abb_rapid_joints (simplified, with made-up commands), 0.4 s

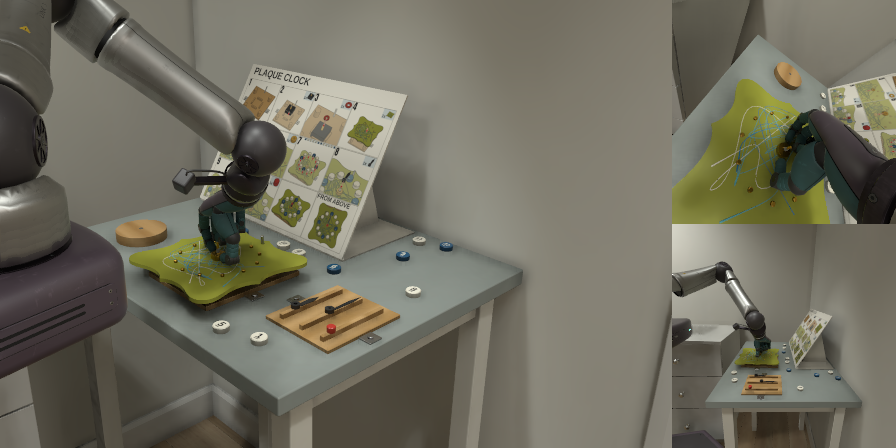R joints -46 70 -57 112 -71 -79 41, 469 113 32, 0 0 -100, 34 94 0, 18, tips 17 24 107, 17 70 108, 6 44 74, -10 40 66, -21 39 59. Torso joints 712. Base. Camera -263 -646 507, 75 55 -37, 59 -81 2
MoveAbsJ [-45.7,69.6,-57.3,111.6,-70.6,-78.9,40.8], v10, fine, tool0;
g_MoveTo 17.6;
Set_thumb [16.9,24.1,106.6];
Set_index [16.9,69.8,107.7];
Set_middle [6.1,43.6,73.9];
Set_ring [-9.7,40.5,65.6];
Set_little [-21.1,39.1,59.2];
Set_torso [712.2];
Set_base [0.0,0.0,0.0];

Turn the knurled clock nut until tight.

MoveAbsJ [-45.6,69.5,-57.3,111.5,-70.8,-79.0,40.9], v10, fine, tool0;
g_MoveTo 10.7;
Set_thumb [17.9,29.1,106.6];
Set_index [17.9,64.8,107.7];
Set_middle [6.1,43.3,73.4];
Set_ring [-9.8,40.7,65.6];
Set_little [-20.9,39.1,59.2];
Set_base [0.0,-0.2,0.0];
